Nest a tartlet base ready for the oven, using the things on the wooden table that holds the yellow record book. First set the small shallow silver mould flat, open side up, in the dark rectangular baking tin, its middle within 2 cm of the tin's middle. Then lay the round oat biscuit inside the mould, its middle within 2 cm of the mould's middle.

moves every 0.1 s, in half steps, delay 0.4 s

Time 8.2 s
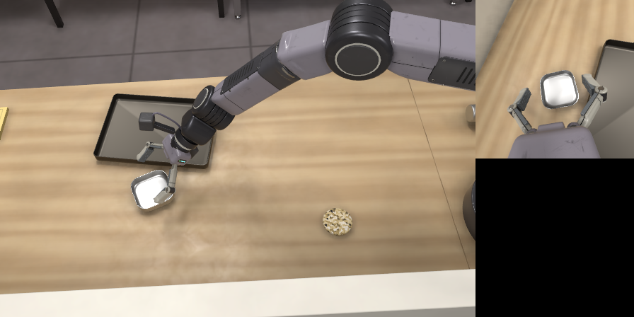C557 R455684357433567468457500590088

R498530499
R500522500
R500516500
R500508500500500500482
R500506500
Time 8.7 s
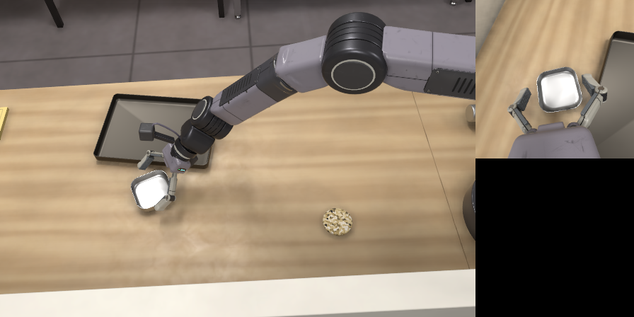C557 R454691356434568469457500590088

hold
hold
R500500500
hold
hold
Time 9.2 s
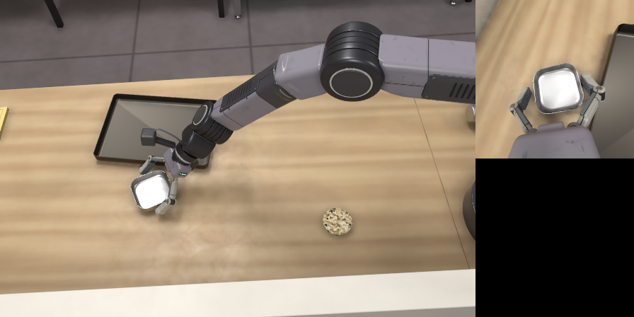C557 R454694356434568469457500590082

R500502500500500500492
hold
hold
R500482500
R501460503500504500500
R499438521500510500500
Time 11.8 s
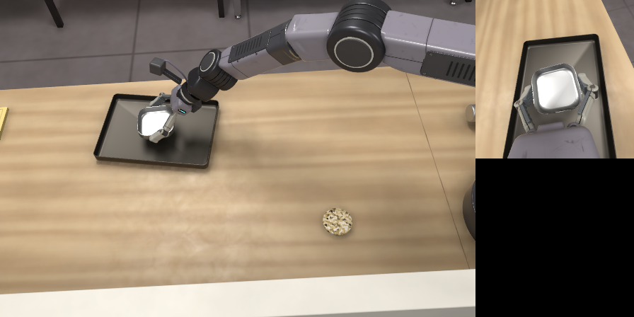C557 R453689393427568492489500599074

R502502501
hold
hold
hold
R500500500500500500515
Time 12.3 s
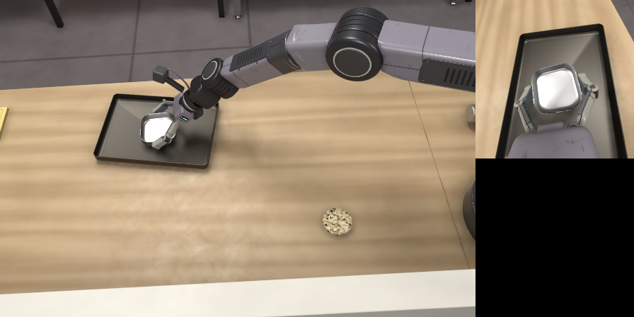C557 R454693393427568492490500599074

R500498500
hold
hold
hold
hold
hold
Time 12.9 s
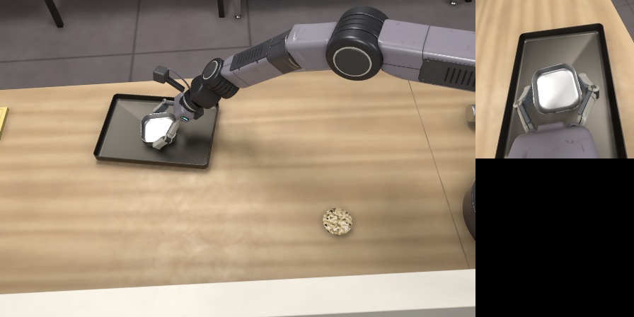C557 R454693393427568492490500599079

hold
R500480500
R505458496
R528446482500496500500
R557450465500494500500
R581462454499490502500
R592476447498488503487
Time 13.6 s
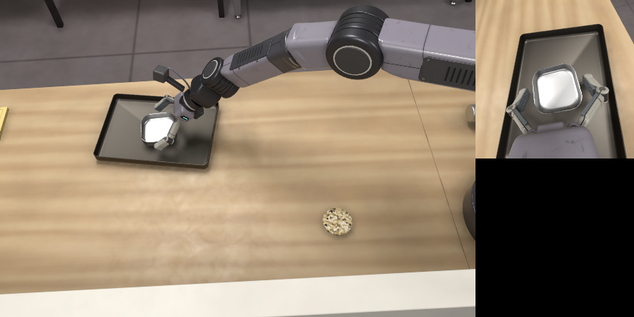C557 R454692393427568492490500599089

R596488444498486503500
R597494443498484503500
R598498441500482504500
R598500441499482506500
R598502441497482505500
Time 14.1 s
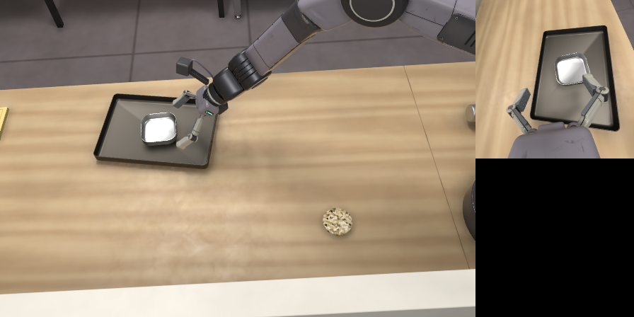C557 R469680384425565488484500599089

R598504441497482505500
R597502443497482505500
R600502442497482505500
R598504441497482505500
R598508441497484505500
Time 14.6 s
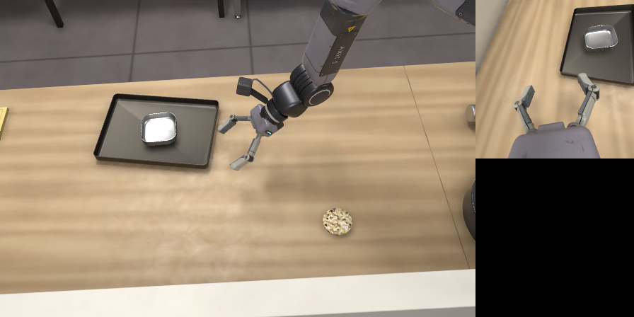C557 R496679369425562477470500596076

R597510443495486504500
R596514444495486504500
R587520448498488503500
R574524457499492502500
R555526468
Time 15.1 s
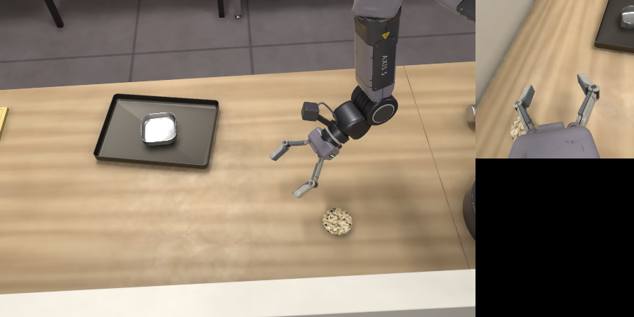C557 R522679354426558465457500590076

R536526480
R519518488
R509510494
R501504498499500502500
hold
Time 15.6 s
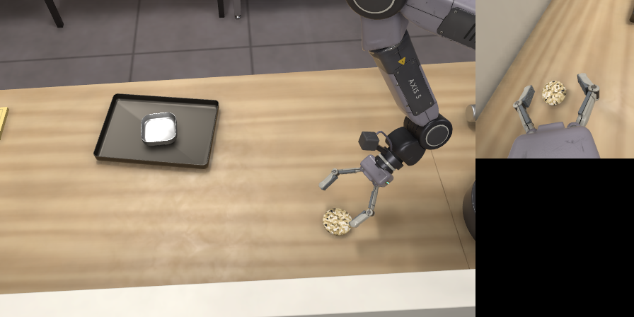C557 R543684342428555458450500586076

R500500500
hold
hold
R494510499
R489520498501500498500
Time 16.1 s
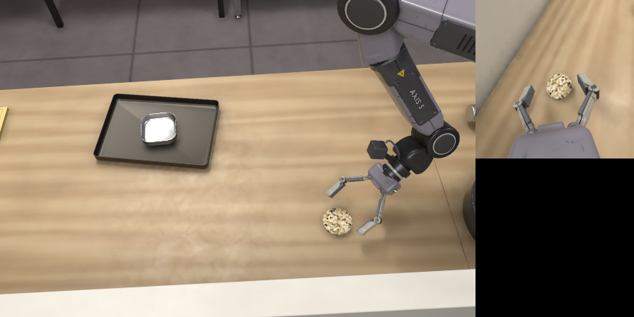C557 R545687341428555458450500586076

R491524499
R496524500
R498518499
R498512499500500500473
R500506500
hold
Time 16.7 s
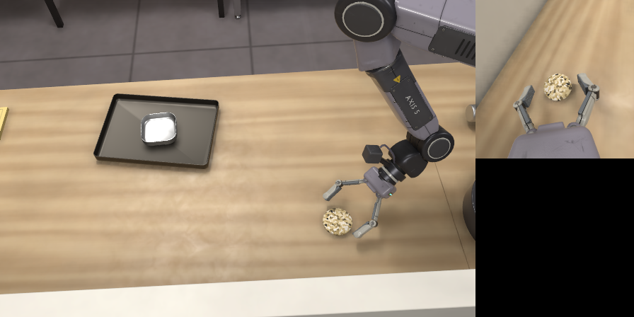C557 R544690340428555458450500586076

R500502500
hold
hold
hold
R499480502500500500493
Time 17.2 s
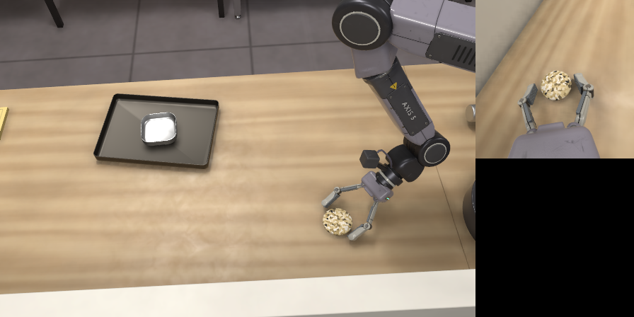C557 R544693340428555458450500586063

R492458505500500500504
R467444519498502499500
R438444535495504497500
R417456550493506493500
R406472557492508486500
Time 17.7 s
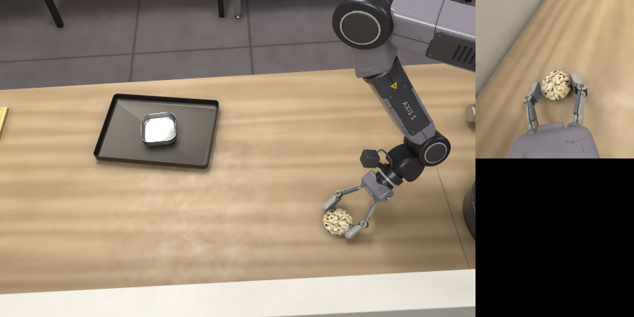C557 R544692340428555458450500586053

R405486559493512477500
R409492556497516470500
R413494552501522468500
R421496547505526470500
R430498544505528473500
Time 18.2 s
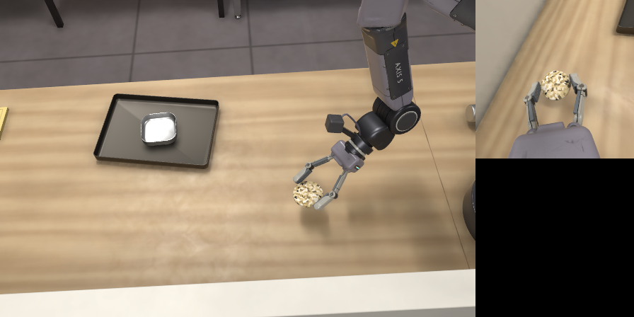C557 R527680350430557457453508588053

R434498541508530476500
R436498538510532480500
R439498537512534481500
R443500535511534486500
R443498535511536490500
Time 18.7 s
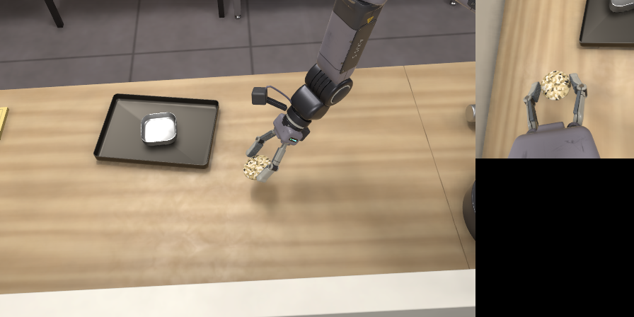C557 R505679363441575470474518595053

R446498534511536493500
R446498534514536497500
R445500532513538501500
R445500532511536505500
R444502533512536507500
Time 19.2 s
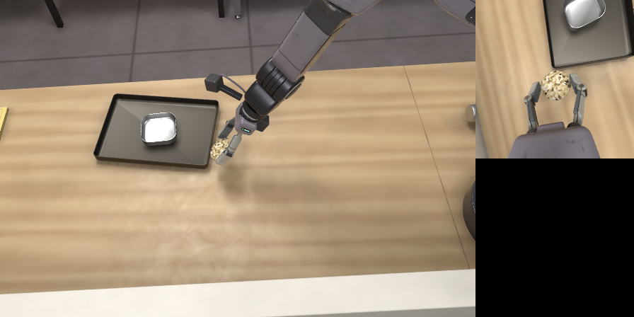C557 R489680372449586494506510599053

R443502535511534512500
R441502534511532516500
R441504534512532519500
R445508532510528518500
R449512529507520516500
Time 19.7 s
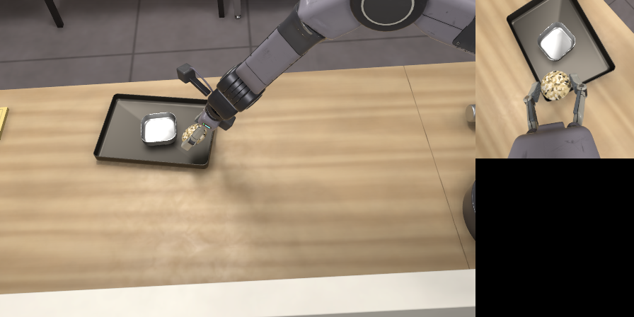C557 R474680381451585521539500592053

R456518525504510509500
R467520519
R481514512
R492506505
hold
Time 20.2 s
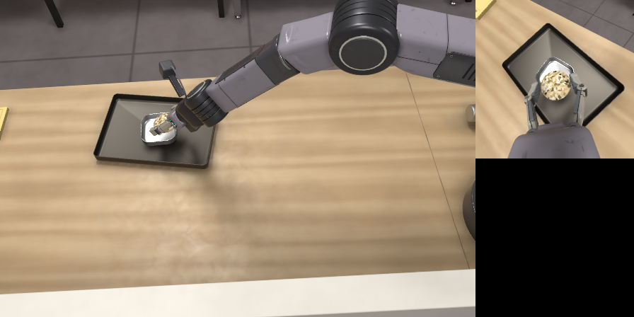C557 R459682390447574541561500579053

hold
hold
R496512502
R495524504
R500528504
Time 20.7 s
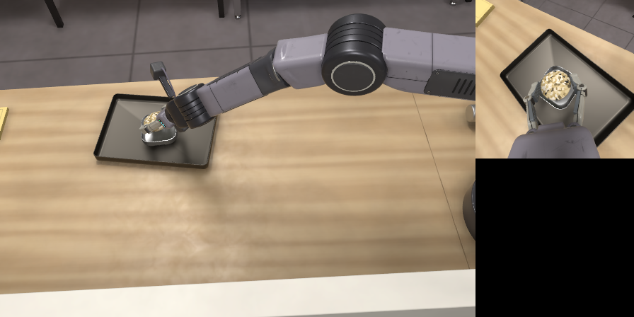C557 R455685393447573542562500578053

R501522503
R499514502
R500508500
R500504500
hold
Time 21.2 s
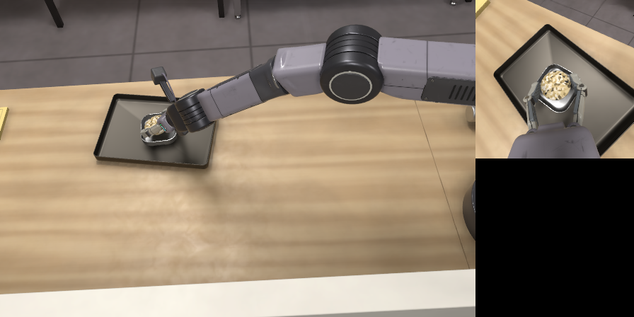C557 R454690394447573542562500578053

hold
R500500500500500500510
R500500500500500500505
hold
hold
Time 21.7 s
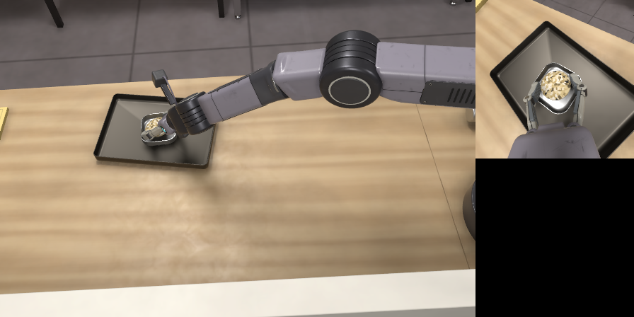C557 R454691394447573542562500578053

hold
R500490500
R500480500
R500466500
R501452498
R501436498
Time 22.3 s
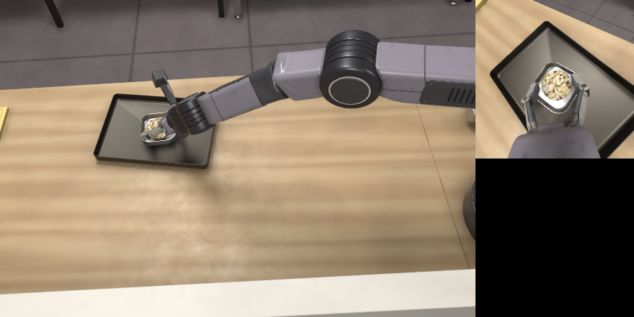C557 R454691394447573542562500578058

R503424495500500500534
R509418494
R511418490
R511432490
R510456492
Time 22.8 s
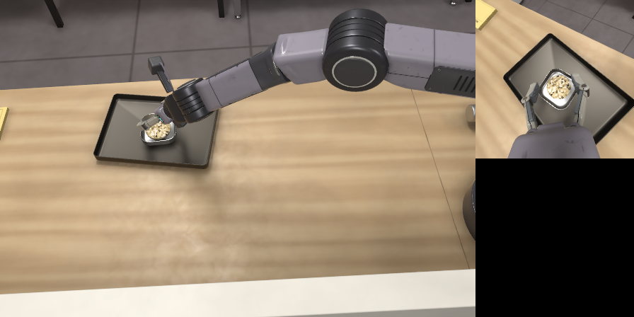C557 R454682394447573542562500578058

R505478496
hold
R500500500
hold
hold
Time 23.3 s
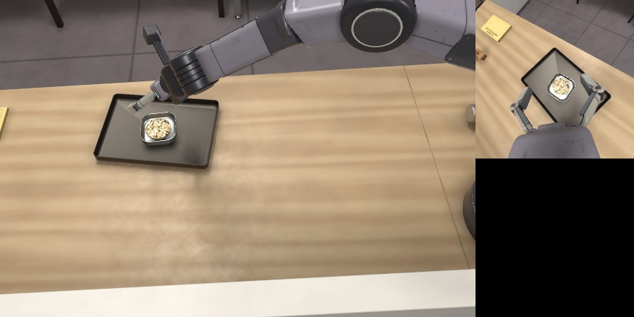C557 R457662391447573542562500578088

hold
hold
hold
hold
hold
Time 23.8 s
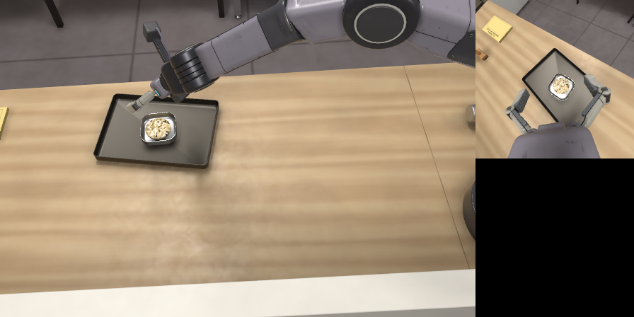C557 R457661391447573542562500578092

hold
hold
hold
hold
hold
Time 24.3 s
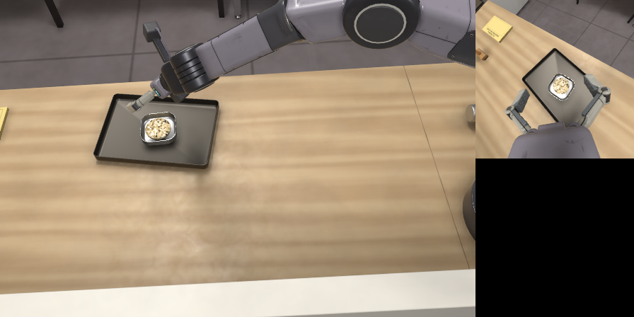C557 R457661391447573542562500578092

done
